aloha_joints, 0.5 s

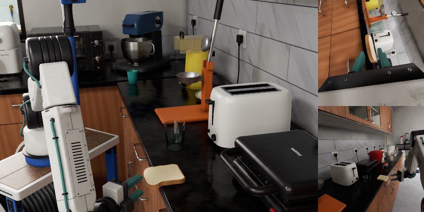R joints 34 49 104 59 105 -67, 722 -132 6, 0 100 0, 0 0 100, 38. Camera 1282 -876 560, -52 79 -32, 84 54 -2
[0.589, 0.858, 1.811, 1.036, 1.828, -1.167, 0.35]

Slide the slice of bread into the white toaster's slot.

[0.518, 0.828, 1.890, 1.085, 1.780, -1.197, 0.29]
